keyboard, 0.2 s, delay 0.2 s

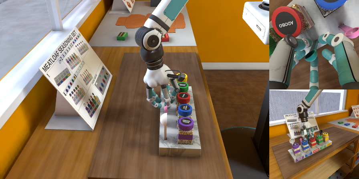R 86 562 812, 23 97 -1, -97 23 7, 33, tips 0 -21 147, 26 -9 149, 15 21 147, -16 21 147, -26 -9 148. Base. Camera 660, -2 53 85, 100 4 0

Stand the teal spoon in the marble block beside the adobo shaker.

> r9 s1 z4 index 0 0 -2
